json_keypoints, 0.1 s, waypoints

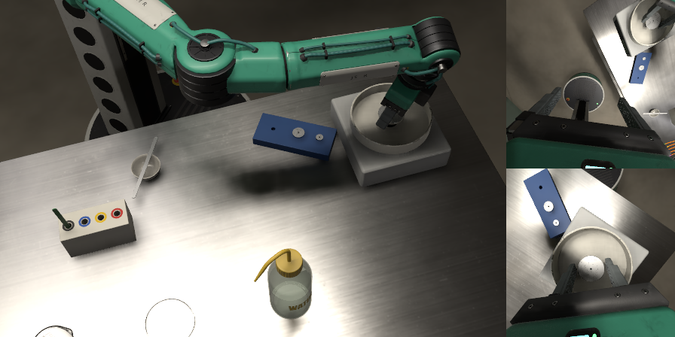R 716 -192 99, -25 3 -97, 12 99 0, 56. L 501 -9 317, 0 0 -100, 0 -100 0, 110. Camera 863 -990 1097, -28 48 -83, 91 42 -6
{"right": {"points": [746.7, -195.9, 215.5, 711.8, -230.4, 99.5, 721.2, -154.5, 99.3]}, "left": {"points": [501.2, -9.5, 436.9, 500.9, -74.4, 316.8, 501.0, 55.6, 317.0]}}

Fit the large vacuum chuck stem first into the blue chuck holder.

{"right": {"points": [739.8, -209.4, 216.1, 692.9, -222.4, 99.9, 737.7, -160.5, 100.0]}, "left": {"points": [500.9, -9.8, 437.1, 500.7, -74.7, 317.0, 500.9, 55.3, 317.2]}}
